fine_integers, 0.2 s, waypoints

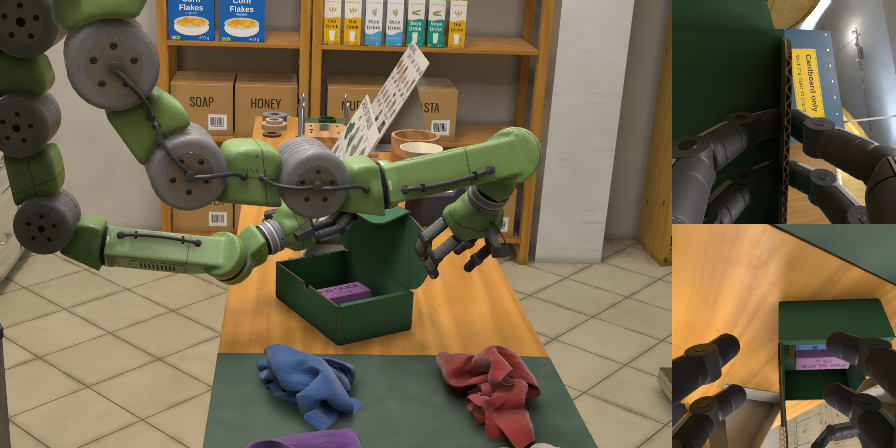R 633 -201 1011, 1 54 -84, -100 1 0, 52, tips 19 -34 147, 18 34 146, -18 34 146, -18 -34 147. L 594 51 1046, 95 0 30, -30 0 95, 0, tips 19 6 145, 18 -6 146, -18 -6 145, -18 6 145. Base. Camera -312 -1418 1592, 49 81 -33, 86 -50 3
63281,-20121,101073,-18827,19039,5576,5241,1864,-3446,14679,1842,3395,14636,-1842,3396,14636,-1842,-3384,14677,59368,5079,104595,9827,9796,13373,0,1870,573,14550,1842,-624,14566,-1842,-622,14539,-1842,587,14517,0,0,0

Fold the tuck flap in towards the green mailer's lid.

63347,-20060,101043,-18778,19193,5571,5210,1864,-3467,14682,1842,3426,14641,-1842,3427,14640,-1842,-3414,14682,59534,4953,103806,9264,9207,13581,0,1872,-2317,12570,1842,3275,11567,-1842,3170,11750,-1842,-3292,11524,4,-36,6
